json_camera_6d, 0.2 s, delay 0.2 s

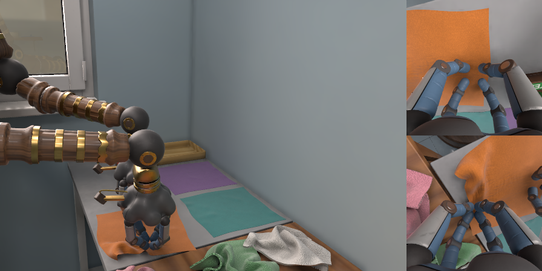R -137 268 895, -5 85 52, 66 -37 66, 8, tips 0 -14 179, 14 0 179, 0 13 178, -14 0 179. L -203 227 1078, -3 96 29, -88 -17 45, 34, tips 0 26 179, 26 0 179, 2 -28 179, -27 -1 178. Base. Camera 1341, 3 -95 -30
{"right": {"position": [-0.137, 0.268, 0.895], "rotation": [-0.754, -0.375, 0.540, 0.656, -0.367, 0.660], "gripper": 0.008, "thumb": [0.000, -0.014, 0.179], "index": [0.014, 0.000, 0.179], "middle": [0.000, 0.013, 0.178], "ring": [-0.014, 0.000, 0.179]}, "left": {"position": [-0.203, 0.227, 1.078], "rotation": [-0.482, 0.243, -0.842, -0.876, -0.169, 0.453], "gripper": 0.034, "thumb": [0.000, 0.026, 0.179], "index": [0.026, 0.000, 0.179], "middle": [0.002, -0.028, 0.179], "ring": [-0.027, -0.001, 0.178]}, "base": [0.000, 0.000, 0.000]}

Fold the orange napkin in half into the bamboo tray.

{"right": {"position": [-0.137, 0.268, 0.895], "rotation": [-0.754, -0.374, 0.540, 0.655, -0.366, 0.660], "gripper": 0.007, "thumb": [0.000, -0.013, 0.179], "index": [0.014, 0.000, 0.178], "middle": [0.000, 0.014, 0.179], "ring": [-0.014, 0.000, 0.178]}, "left": {"position": [-0.207, 0.228, 1.084], "rotation": [-0.480, 0.244, -0.843, -0.877, -0.170, 0.450], "gripper": 0.034, "thumb": [0.000, 0.028, 0.179], "index": [0.026, 0.000, 0.179], "middle": [-0.002, -0.026, 0.179], "ring": [-0.027, 0.000, 0.179]}, "base": [0.000, 0.000, 0.000]}
